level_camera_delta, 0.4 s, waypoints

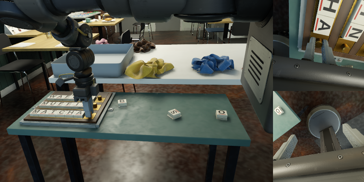R 492 106 511, 0 100 0, 87 0 -49, 110. L -198 401 689, 0 100 0, 14 0 99, 17. Base. Camera 437, -2 42 91, 100 5 0

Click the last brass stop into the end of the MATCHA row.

R501500500 L501498500500500500513 B500500500
